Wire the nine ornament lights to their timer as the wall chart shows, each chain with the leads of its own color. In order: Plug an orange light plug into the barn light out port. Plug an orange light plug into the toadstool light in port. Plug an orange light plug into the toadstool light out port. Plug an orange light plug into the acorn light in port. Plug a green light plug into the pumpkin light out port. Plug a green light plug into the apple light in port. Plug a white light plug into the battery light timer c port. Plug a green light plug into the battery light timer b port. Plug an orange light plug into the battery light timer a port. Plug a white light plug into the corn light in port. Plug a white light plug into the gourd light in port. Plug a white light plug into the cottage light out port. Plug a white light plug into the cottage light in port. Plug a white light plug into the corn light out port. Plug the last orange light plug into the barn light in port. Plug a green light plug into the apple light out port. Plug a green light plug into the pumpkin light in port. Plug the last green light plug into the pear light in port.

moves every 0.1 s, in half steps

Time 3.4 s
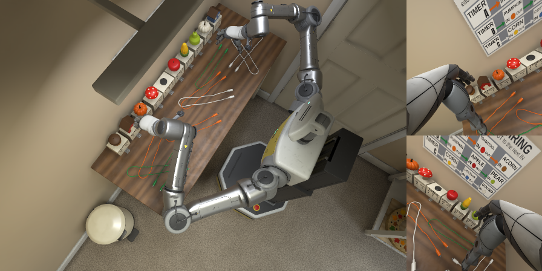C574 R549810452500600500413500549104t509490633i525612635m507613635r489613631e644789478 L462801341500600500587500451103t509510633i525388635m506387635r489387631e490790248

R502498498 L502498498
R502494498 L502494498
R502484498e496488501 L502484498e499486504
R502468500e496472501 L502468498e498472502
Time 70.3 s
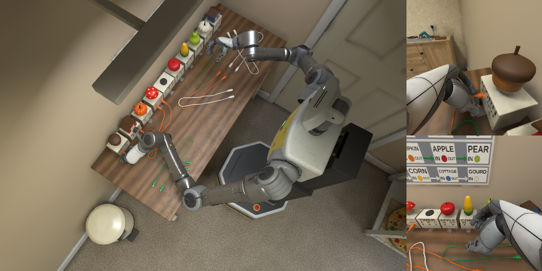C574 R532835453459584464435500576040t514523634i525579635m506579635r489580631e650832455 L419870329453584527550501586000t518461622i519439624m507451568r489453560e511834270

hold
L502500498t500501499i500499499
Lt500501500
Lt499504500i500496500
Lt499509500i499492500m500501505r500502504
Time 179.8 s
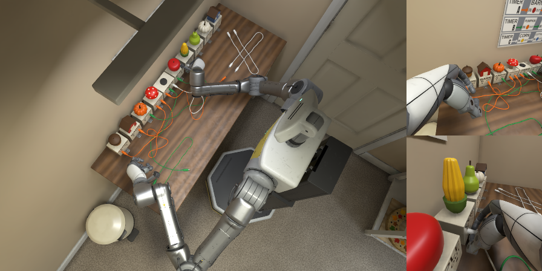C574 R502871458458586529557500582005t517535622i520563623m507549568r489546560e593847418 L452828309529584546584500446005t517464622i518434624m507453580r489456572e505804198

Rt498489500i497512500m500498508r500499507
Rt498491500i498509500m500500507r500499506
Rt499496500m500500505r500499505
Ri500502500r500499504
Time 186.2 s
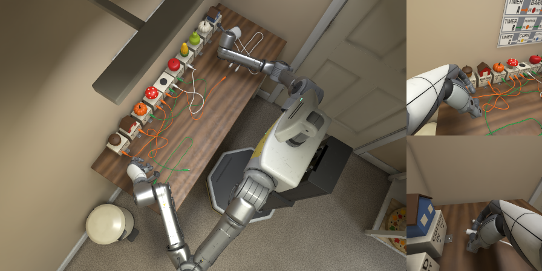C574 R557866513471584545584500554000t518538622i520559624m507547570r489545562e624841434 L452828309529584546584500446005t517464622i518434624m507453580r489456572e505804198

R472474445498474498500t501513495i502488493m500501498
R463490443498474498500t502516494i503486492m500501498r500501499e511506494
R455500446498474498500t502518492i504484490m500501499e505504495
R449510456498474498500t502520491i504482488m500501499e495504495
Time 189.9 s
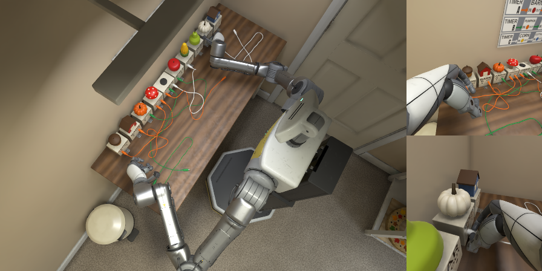C574 R529871502458585530557500582000t518538622i519559623m507548568r489546560e617841434 L452828309529584546584500446005t517464622i518434624m507453580r489456572e505805198

R498498502t503523490
R504500499t503523490
Rt503523490
R504500499t503522490
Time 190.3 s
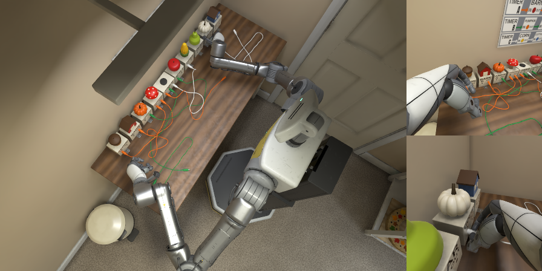C574 R529871501457585530557500582000t518538622i519559623m507548568r489546560e618841434 L452828309529584546584500446005t517464622i518434624m507453580r489456572e505804198

Rt503522490
Rt503521490i504482489
Rt502515494i502488494r500501499
R502500500t501506498i501495498r500500499e499494506
R500500502t500499500i500499500r500499500
Ri500500499r500499501
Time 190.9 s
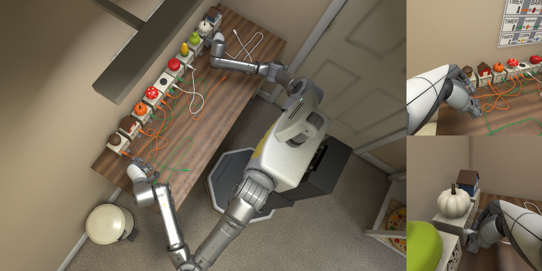C574 R530871501457585530557500582001t517537622i519560623m507548568r489546560e618840434 L452828309529584546584500446005t517464622i518434624m507453580r489456572e505804198

Ri500501500r500500501
R503490497t500500499i500501500
R507476496t500499500i500502500
R519466494500504502500t499494500i499507500m500499503r500499502
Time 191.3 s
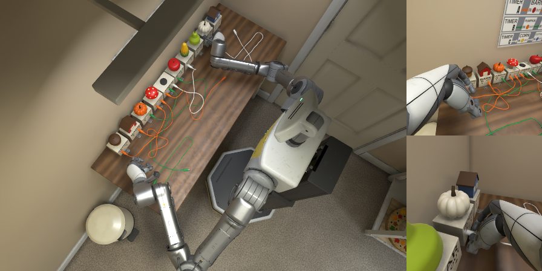C574 R530869501457585530557500582003t517536621i519561623m507548568r489546561e619840435 L452828309529584546584500446005t517464622i518434624m507453580r489456572e505804198

R537460492500510502500t498491500i498511500m500499506r500499505
R559462497500516500500t498489500i498513500m500500506r500498507
R575468506500522500500t499490500i499511500m500500507r500499506
R585478516500524500500t499495500m500500506r500499505e537498502
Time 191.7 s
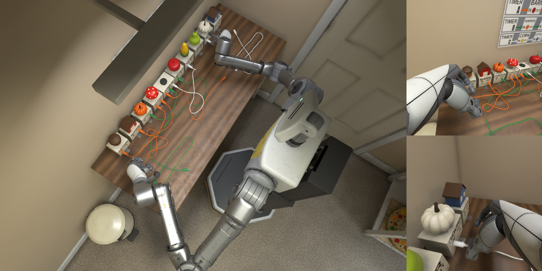C574 R541861501460585535566500575021t515524622i517576623m507547575r489544568e624841434 L452828309529584546584500446005t517464622i518434624m507453580r489456572e505804198

R587486522500526500500m500500505e539496502
R588496528500526500500e537496500
R587504532502526500500r500500501
R584514537502526500500
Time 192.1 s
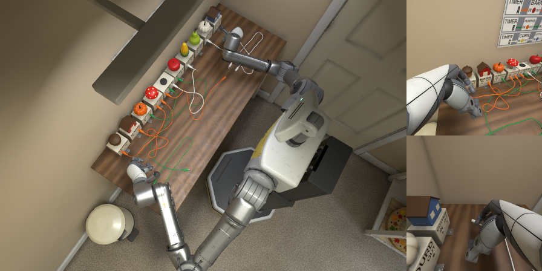C574 R559860507466584542578501563025t515522622i517579623m507547580r489544571e633840434 L452828309529584546584500446005t517464622i518434624m507453580r489456572e505804198

R578522538502526500500
R563530535500526500500
R548536530502524500500e496502499
R527534521502520500500e486502501
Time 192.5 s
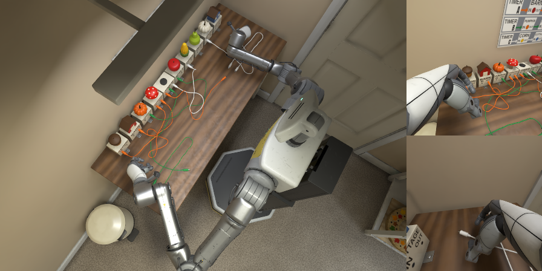C574 R572866515474584547588501547025t515522622i517579623m507547580r489544571e635841433 L452828309529584546584500446005t517464622i518434624m507453580r489456572e505804198

R511528512502516500500
R503516505500510500500
hold
hold
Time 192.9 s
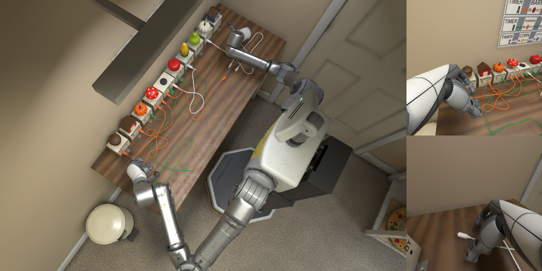C574 R574870517478584549591500541025t515522622i517579623m507547580r489544571e633842432 L452828309529584546584500446005t517464622i518434624m507453580r489456572e505804198

hold
hold
R494514518t500502500i500498500
R485528534t501505500i500495500
R485534532500498500500
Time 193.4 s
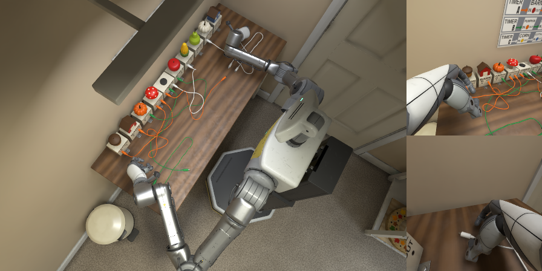C574 R572873521478584549591500541021t515524622i517576623m507547580r489544571e630841433 L452828309529584546584500446005t517464622i518434624m507453580r489456572e505804198

R490530521t501504500i501495500
R498520509t501504500i501496500
R500510502i501496500
Rt500503501i500496501
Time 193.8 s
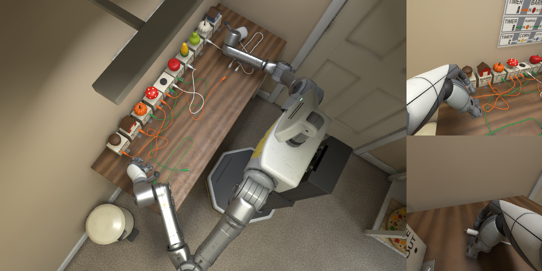C574 R571878523478584549591500541014t516529621i518571623m507547580r489544571e627841434 L452828309529584546584500446005t517464622i518434624m507453580r489456572e505804198

Rt501503501i500496501
Rt500504501i500496500
Rt500504500i500495500
Rt500504500i500495500
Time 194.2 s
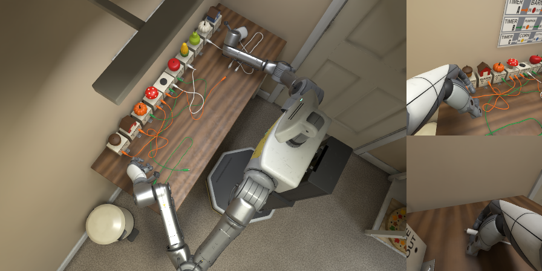C574 R571878523477584550591500541007t517533622i519566624m507547580r489544571e627841434 L452828309529584546584500446005t517464622i518434624m507453580r489456572e505804198

Rt501504500i501495500
Ri501496500
Rt500504501i500496501
Rt500503499i500496498
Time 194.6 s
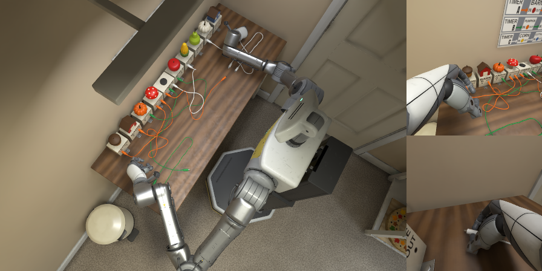C574 R571878523477584550591500541002t517536622i519561624m507547580r489544571e627841434 L452828309529584546584500446005t517464622i518434624m507453580r489456572e505804198

Rt501512496i502488493m500500497r500500497
R502502500t502520491i504481487
R502492500t502522491i504480487m500500496r500500497
R504478499t502522491m500500497r500500497
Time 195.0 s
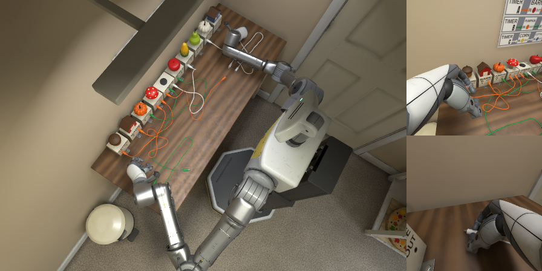C574 R571878523478584549591500541000t518538621i520559622m507548577r489544568e627841434 L452828309529584546584500446005t517464622i518434624m507453580r489456572e505804198

R502466498500492500500t501517493i502485492m500500497r500500497e517488511
R500460498500484500500t501511496i501490496m500500497r500500497
R494450499498472500500t501509497i500493497m500500497r500501497
R484448500498466498500t501509497i500492496m500500497r500501497
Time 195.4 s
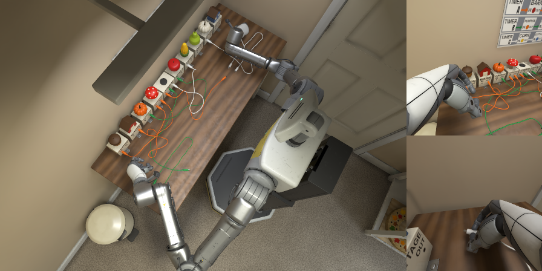C574 R570869523472584546586500551000t518538622i520559623m507548572r489544564e632838436 L452828309529584546584500446005t517464622i518434624m507453580r489456572e505804198

R464468506498462498500t501511496i501490495m500500497r500501497
R450498513498460498500t501510497i501492496m500500497
R447516522498460498500t501511496i502491495m500501497r500501498e496480521
R453522527498462498500t501513495i502488494
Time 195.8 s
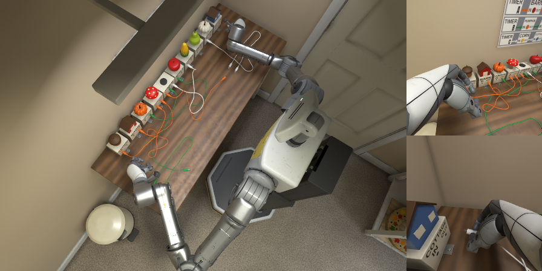C574 R560867525463586535568500573000t518538622i519559623m507548568r489545561e634835439 L452828309529584546584500446005t517464622i518434624m507453580r489456572e505804198

R464518524498468498500t502516494i503486492r500501499
R475512516498476500500t502518493i504484491
R488504509t502520491i504482489
R498500502500496502500t502522490i504480488
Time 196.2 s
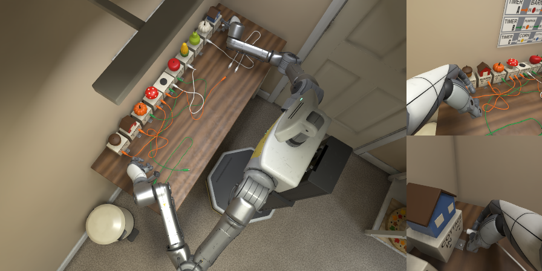C574 R554871529458587527555500584000t518538622i519559623m507549568r489546560e633832442 L452828309529584546584500446005t517464622i518434624m507453580r489456572e505804198

Rt502520491i504482489
Rt501514494i502488493m500500499r500501499
R500498500t501509496i501493496
R492500502502502502500t501509496
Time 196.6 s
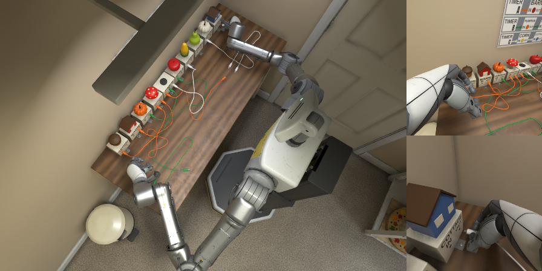C574 R554871529458586527554500584000t518538622i519559623m507549567r489547559e633832442 L452828309529584546584500446005t517464622i518434624m507453580r489456572e505804198

R487500505502504502500t501509497r500500501
R487500505t501509497m500500501
R491498504500502500500
R493498504
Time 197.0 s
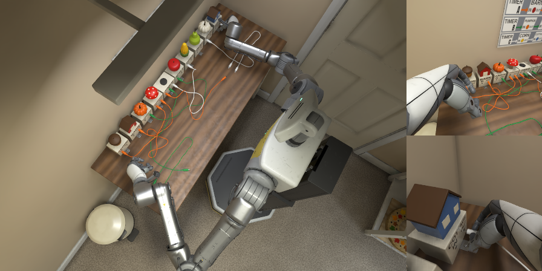C574 R551871530458586529556500583000t518538622i519560623m507549567r489547560e630832442 L452828309529584546584500446005t517464622i518434624m507453580r489456572e505804198

R495498503
R495500503t501511496i502490496
R495500503t501514495i502488494
R495498503t502516494i503486493
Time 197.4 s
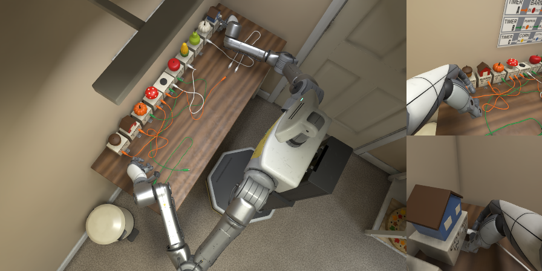C574 R550871531458586529557500583000t518538621i519559623m507549568r489547560e628832442 L452828309529584546584500446005t517464622i518434624m507453580r489456572e505804198

R495498503t502518493i504484491
R493498504t502520491i503482489
Rt502522490i502480488
R495498503t502523490
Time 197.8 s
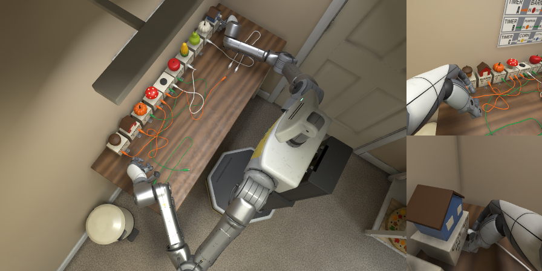C574 R550871531458586529556500583000t518538622i519559623m507549568r489547560e628832442 L452828309529584546584500446005t517464622i518434624m507453580r489456572e505805198

R493498504t502523490
R491498506t502523490
Rt502523490
R489498506t502523489
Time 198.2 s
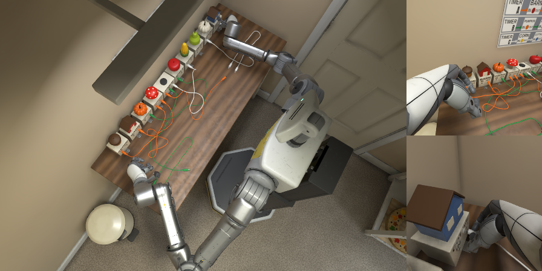C574 R550871531458586529556500583000t518538622i519559623m507549568r489547560e627832442 L452828309529584546584500446005t517464622i518434624m507453580r489456572e505805198

R489498506t502523489
Rt502522490i504480487
Rt502522490
R495498503t502522490
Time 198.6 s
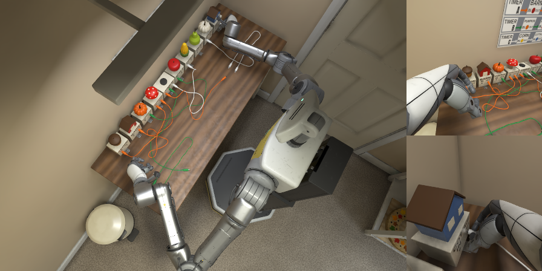C574 R549871532458586529556500583000t518538622i520559623m507549568r489547560e627832442 L452828309529584546584500446005t517464622i518434624m507453580r489456572e505805198

R498498500t502522490i504480487
Rt502522490
Rt502522490
Rt502522490
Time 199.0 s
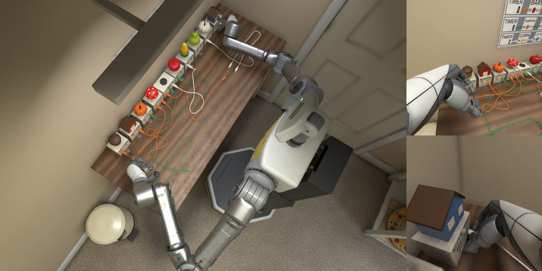C574 R549871531458586529556500583000t518538622i519559623m507549568r489547560e627832442 L452828309529584546584500446005t517464622i518434624m507453580r489456572e505805198

Rt502522490
R496498501t502522490
R496496501t502522490
Rt502522490
R496494501t502522490
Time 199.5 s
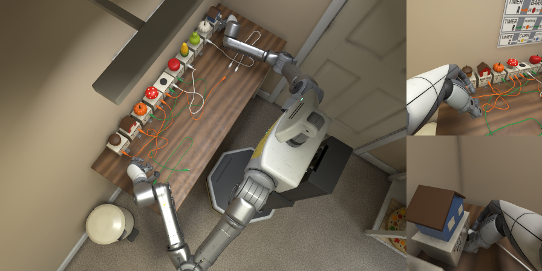C574 R549871531458586529556500583000t518538622i519559623m507549568r489547560e627832442 L452828309529584546584500446005t517464622i518434624m507453580r489456572e505805198

R495494503t502522490
R493494504t502522490
R491496504t502523490
R491496504t502522490
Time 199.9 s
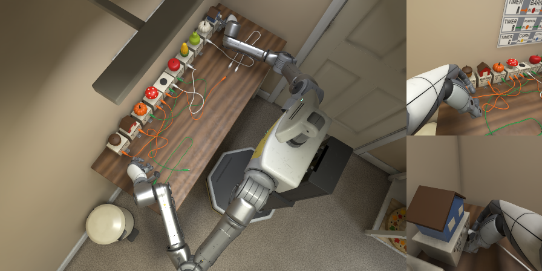C574 R549871532458586529557500583000t518538622i519559623m507549568r489547560e627832442 L453828309529584546584500446005t517464622i518434624m507453580r489456572e505805198

R489496506t502522490
R489496506t502522490
R491498506t502522490
R493498504t502523490
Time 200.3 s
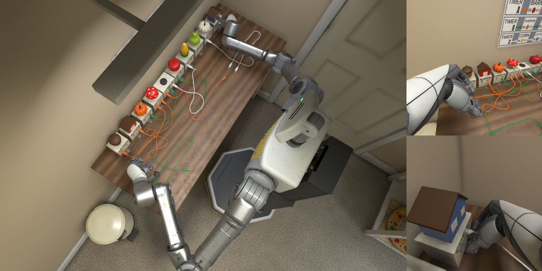C574 R548870532458586529556500583000t518538622i519559623m507549568r489547560e626832443 L452828309529584546584500446005t517464622i518434624m507453580r489456572e505805198

Rt502523490
R491500504t502522490
Rt502522490
R497500503t502522490
R500500500t502522490e505496503
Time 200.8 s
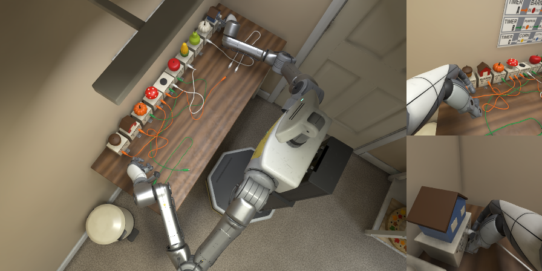C574 R548870532458586529556500583000t518538622i519559623m507549568r489547560e625832443 L452828309529584546584500446005t517464622i518434624m507453580r489456572e505805198

Rt502522490
Rt502522490
Rt502522490
Rt502522490
Rt502522490
R502500498t502522490
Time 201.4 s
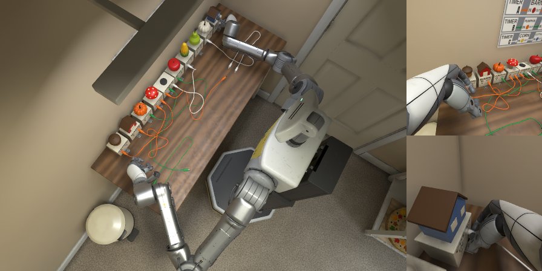C574 R548870532458586529556500583000t518538622i519559623m507549568r489547560e626831443 L452828309529584546584500446005t517464622i518434624m507453580r489456572e505805198

Rt502522490
R503500497t502522490
Rt502522490
Rt502522490
Rt502522490
Rt501517493i503484491
R502500498t500506498i501494497
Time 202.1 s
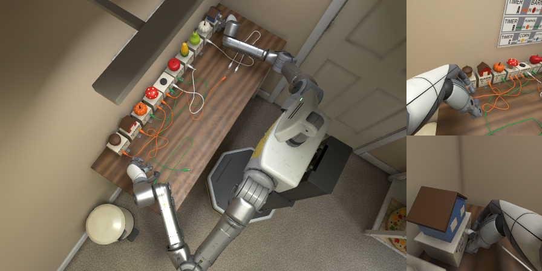C574 R549870532458586529556500583000t518538622i520559623m507549568r489547560e627832443 L452828309529584546584500446005t517464622i518434624m507453580r489456572e505804198

R500500500t500499500i499500500
Ri500501500
R500498500t500499500i500501500
R502488498t500499500i500501500
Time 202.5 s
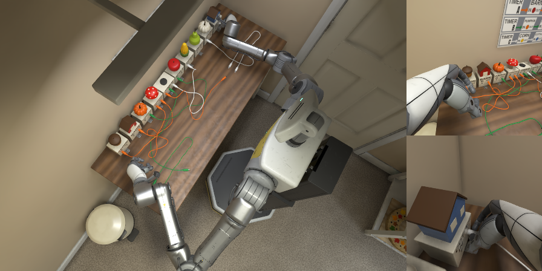C574 R549870532458586529556500583002t517536622i519560623m507549568r489547560e627832443 L452828309529584546584500446005t517464622i518434624m507453580r489456572e505804198

R507474494t499497500i499503500
R515466486500492502500t499493500i499509500m500499504r500498503
R523466476500484502500t498491500i498512500m500499506r500497507
R528470467500474500500t498489500i498513500m499500506r500497507
